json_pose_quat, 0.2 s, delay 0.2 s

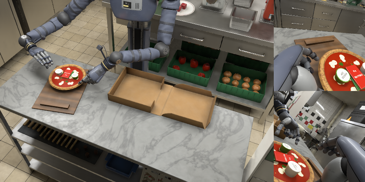R 507 -407 111, 39 59 -71, 39 59 71, 84, tips 15 -3 124, 21 96 126, 4 96 126, -12 97 122, -28 98 106. L 526 -189 74, -12 -76 -64, -99 16 0, 54, tips 15 1 125, 15 -94 125, 6 -43 74, -10 -40 66, -21 -39 60. Base. Camera 1566 334 1149, -68 -14 -72, -21 98 1
{"right": {"position": [0.507, -0.407, 0.111], "rotation": [0.111, 0.266, 0.885, 0.367], "gripper": 0.084, "thumb": [0.015, -0.003, 0.124], "index": [0.021, 0.096, 0.126], "middle": [0.004, 0.096, 0.126], "ring": [-0.012, 0.097, 0.122], "little": [-0.028, 0.098, 0.106]}, "left": {"position": [0.526, -0.189, 0.074], "rotation": [0.322, 0.589, -0.689, 0.275], "gripper": 0.054, "thumb": [0.015, 0.001, 0.125], "index": [0.015, -0.094, 0.125], "middle": [0.006, -0.043, 0.074], "ring": [-0.010, -0.040, 0.066], "little": [-0.021, -0.039, 0.060]}, "base": [0.000, 0.000, 0.000]}

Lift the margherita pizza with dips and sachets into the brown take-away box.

{"right": {"position": [0.505, -0.400, 0.065], "thumb": [0.015, -0.004, 0.124], "ring": [-0.012, 0.096, 0.122]}, "left": {"position": [0.524, -0.191, 0.028], "thumb": [0.015, 0.000, 0.124], "ring": [-0.010, -0.040, 0.067], "little": [-0.021, -0.039, 0.059]}}
